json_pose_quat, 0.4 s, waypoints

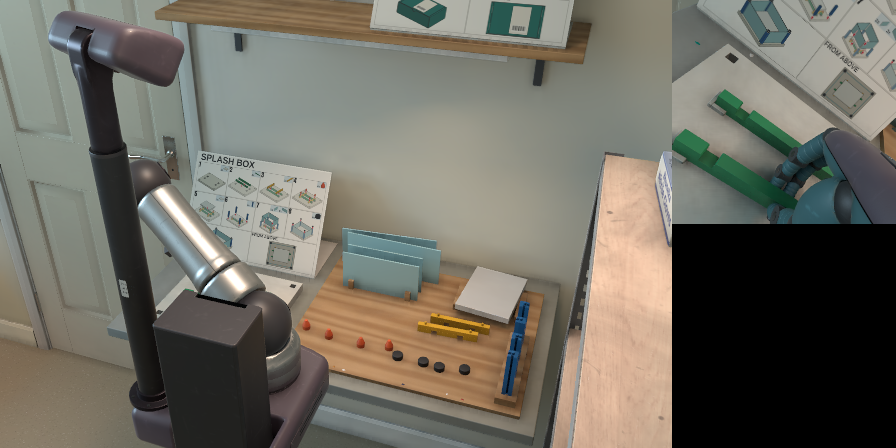R 481 334 45, -9 2 -100, 100 -2 -9, 8, tips 15 35 124, 23 58 125, 6 58 125, -10 43 56, -22 42 51. Base. Camera -817 -474 1202, 80 30 -53, 35 -94 -1
{"arm": {"position": [0.481, 0.334, 0.045], "rotation": [0.039, -0.715, -0.697, 0.026], "gripper": 0.008, "thumb": [0.015, 0.035, 0.124], "index": [0.023, 0.058, 0.125], "middle": [0.006, 0.058, 0.125], "ring": [-0.010, 0.043, 0.056], "little": [-0.022, 0.042, 0.051]}, "base": [0.000, 0.000, 0.000]}

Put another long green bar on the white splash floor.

{"arm": {"position": [0.478, 0.336, 0.043], "rotation": [-0.008, -0.716, -0.698, -0.023], "gripper": 0.000, "thumb": [0.016, 0.053, 0.117], "index": [0.022, 0.048, 0.121], "middle": [0.005, 0.050, 0.121], "ring": [-0.010, 0.042, 0.056], "little": [-0.022, 0.042, 0.050]}, "base": [0.000, -0.001, 0.000]}
